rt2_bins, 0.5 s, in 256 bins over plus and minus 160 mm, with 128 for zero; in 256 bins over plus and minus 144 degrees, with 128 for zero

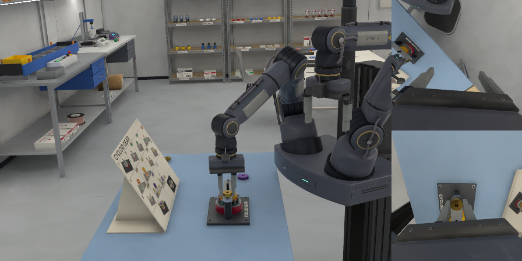R 482 71 104, 0 1 -100, 93 -36 0, 28. L 311 351 382, 0 0 -100, -31 95 0, 110. Base. Camera 1111 1427 775, -35 -89 -29, -92 38 -5

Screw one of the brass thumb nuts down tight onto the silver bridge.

0 128 128 128 128 128 127 154 128 128 128 128 128 128 0 128 128 128
